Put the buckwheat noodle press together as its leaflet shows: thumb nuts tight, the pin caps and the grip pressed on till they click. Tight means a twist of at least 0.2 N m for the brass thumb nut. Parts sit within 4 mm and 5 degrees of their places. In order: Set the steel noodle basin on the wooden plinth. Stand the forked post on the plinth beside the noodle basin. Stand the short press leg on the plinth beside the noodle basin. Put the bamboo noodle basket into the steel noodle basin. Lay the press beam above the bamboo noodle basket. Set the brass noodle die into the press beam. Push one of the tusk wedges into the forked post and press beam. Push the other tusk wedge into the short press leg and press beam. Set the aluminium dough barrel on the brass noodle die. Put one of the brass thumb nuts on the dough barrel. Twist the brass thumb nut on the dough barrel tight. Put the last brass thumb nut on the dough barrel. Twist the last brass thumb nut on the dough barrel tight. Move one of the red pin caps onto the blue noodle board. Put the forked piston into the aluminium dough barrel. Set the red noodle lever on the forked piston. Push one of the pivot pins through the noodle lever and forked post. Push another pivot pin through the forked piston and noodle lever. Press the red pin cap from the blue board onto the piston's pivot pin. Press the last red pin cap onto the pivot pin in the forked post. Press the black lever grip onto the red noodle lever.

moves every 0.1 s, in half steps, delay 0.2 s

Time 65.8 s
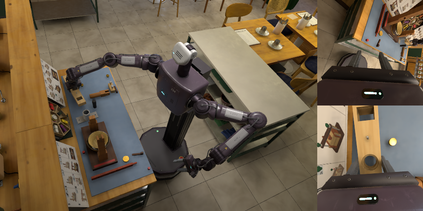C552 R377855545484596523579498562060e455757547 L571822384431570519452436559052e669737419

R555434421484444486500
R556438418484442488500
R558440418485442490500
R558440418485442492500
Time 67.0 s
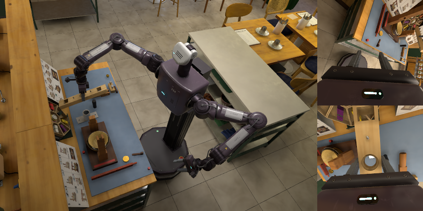C552 R412816494501598479459520589060e461739562 L571822384431570519452436559052e669737419

R553442427487442508500
R554442429489442509500e496468470
R554442429489442511500
R554444429490442513500e499460462
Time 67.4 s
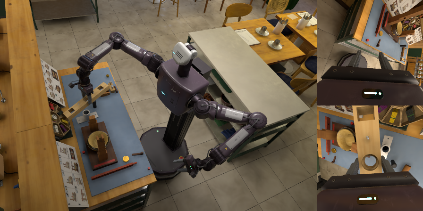C552 R424804477507596471423523559060e461734558 L571822384431570519452436559052e669737419

R554444429492442513500e503454455
R552442431492442513500e502456449
R550444431492444513500e504462447
R548446434492446515500e506464447
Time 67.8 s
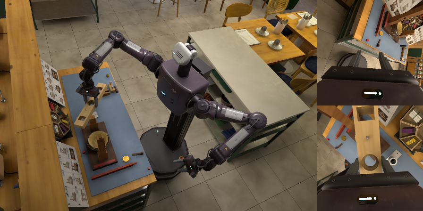C552 R436792461511594469403517517060e461725549 L571822384431570519452436559052e669737419

R547450440494448515500e508466447
R540456451494458513500e510468454
R532466462495468511500
R521474473497476508500
